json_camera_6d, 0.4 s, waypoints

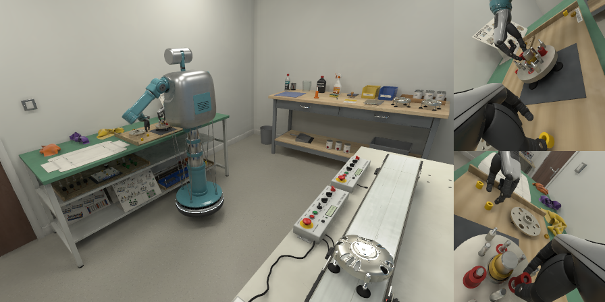R -637 -308 2344, 5 91 41, -95 17 -28, 7, tips 15 31 125, 15 63 126, 6 44 67. L -718 -193 2146, 5 91 41, -2 41 -91, 21, tips 15 -22 124, 16 -72 125, 6 -44 74. Base. Camera 739, -4 -91 -41
{"right": {"position": [-0.637, -0.308, 2.344], "rotation": [0.322, 0.373, -0.870, -0.946, 0.171, -0.277], "gripper": 0.007, "thumb": [0.015, 0.031, 0.125], "index": [0.015, 0.063, 0.126], "middle": [0.006, 0.044, 0.067]}, "left": {"position": [-0.718, -0.193, 2.146], "rotation": [0.999, -0.032, -0.040, -0.024, 0.412, -0.911], "gripper": 0.021, "thumb": [0.015, -0.022, 0.124], "index": [0.016, -0.072, 0.125], "middle": [0.006, -0.044, 0.074]}, "base": [0.000, 0.000, 0.000]}

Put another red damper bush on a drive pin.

{"right": {"position": [-0.637, -0.294, 2.350], "rotation": [0.322, 0.373, -0.870, -0.946, 0.171, -0.277], "gripper": 0.000, "thumb": [0.016, 0.039, 0.123], "index": [0.016, 0.056, 0.124], "middle": [0.006, 0.044, 0.067]}, "left": {"position": [-0.718, -0.193, 2.146], "rotation": [0.999, -0.032, -0.040, -0.024, 0.412, -0.911], "gripper": 0.021, "thumb": [0.015, -0.022, 0.124], "index": [0.015, -0.072, 0.125], "middle": [0.006, -0.044, 0.074]}, "base": [0.000, 0.000, 0.000]}
